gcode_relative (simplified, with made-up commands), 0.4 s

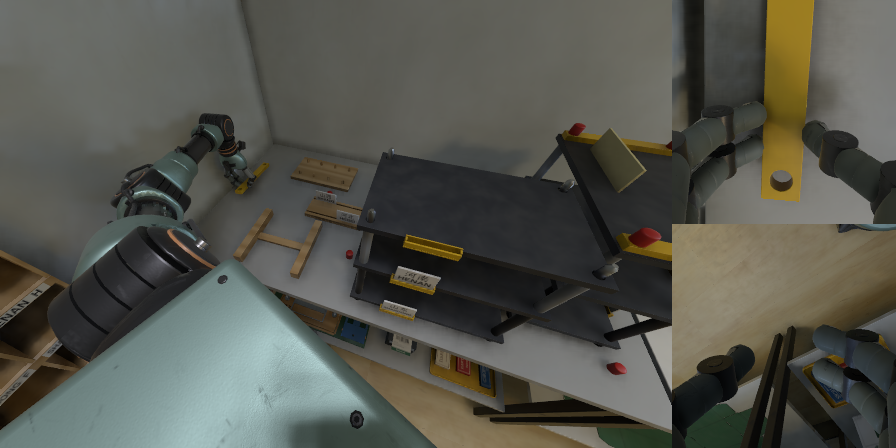R 227 -301 676, 9 -15 -98, 21 97 -13, 36, tips 0 -27 145, 12 26 147, -12 26 147. L 407 744 836, 10 8 -99, 40 -92 -3, 21, tips 0 19 145, 12 -19 146, -12 -19 147. Base. Head 40 50. Camera 111 52 1406, 49 41 -77, 64 -77 0

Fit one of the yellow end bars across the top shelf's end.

T1 G91 G1 X0.0 Y0.0 Z0.0 A0.0 B0.0 C0.0 S36.3
T2 G91 G1 X33.7 Y-56.6 Z37.2 A-0.2 B0.4 C0.0 S4.4
T2 M100 (index) 0.0 -0.5 1.0
T2 M100 (middle) 0.0 1.7 -0.9
